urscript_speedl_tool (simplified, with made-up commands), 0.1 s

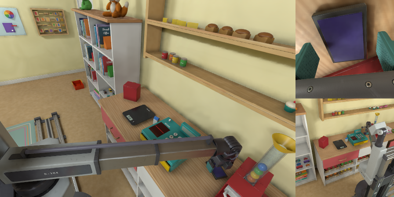R 430 702 417, 0 100 0, 98 0 21, 94. Base. Camera 1457, 4 56 83, 100 -7 0

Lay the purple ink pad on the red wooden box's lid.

speedl(in_tool([0.000, 0.000, 0.040, 0.00, 0.00, 0.00]), a=5)
rq_move(0)
set_base([0.000, 0.000, 0.00])
